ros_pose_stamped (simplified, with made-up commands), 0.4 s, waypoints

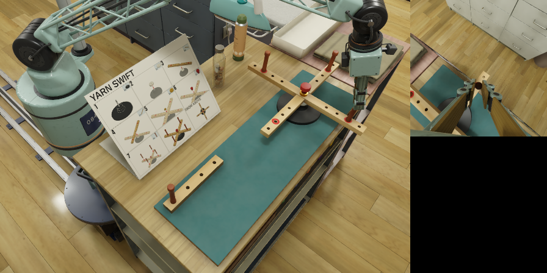R 1126 273 194, 27 8 -96, 20 -98 -2, 19. Base. Camera 950 -652 995, -25 56 -79, 92 40 0
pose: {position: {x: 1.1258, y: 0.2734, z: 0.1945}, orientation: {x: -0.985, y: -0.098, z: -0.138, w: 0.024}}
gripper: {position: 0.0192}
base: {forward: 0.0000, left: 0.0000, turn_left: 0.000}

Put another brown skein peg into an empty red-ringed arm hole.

pose: {position: {x: 1.1256, y: 0.2732, z: 0.1809}, orientation: {x: -0.985, y: -0.098, z: -0.137, w: 0.024}}
gripper: {position: 0.0101}
base: {forward: -0.0001, left: 0.0000, turn_left: 0.000}
